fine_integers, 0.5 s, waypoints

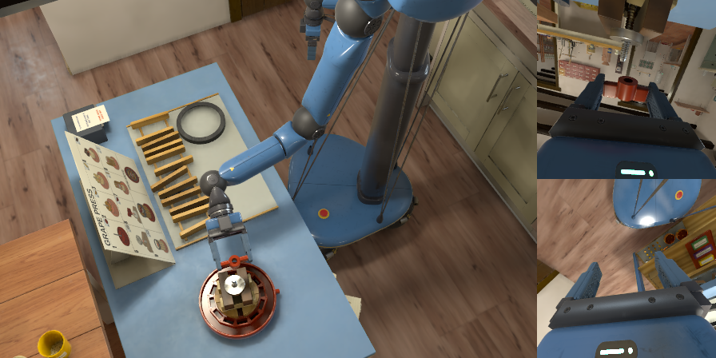R 176 -215 889, 0 0 -100, 0 100 0, 94. L 359 675 1001, -34 91 -22, -93 -35 -3, 73. Base. Camera 207 1213 2355, 5 -51 -86, -100 -7 -2
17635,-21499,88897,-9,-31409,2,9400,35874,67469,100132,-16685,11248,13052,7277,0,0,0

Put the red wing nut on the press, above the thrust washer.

17614,-21498,88899,-8,-31413,0,9400,35972,70947,99046,-13622,11142,13547,6292,-14,6,-2
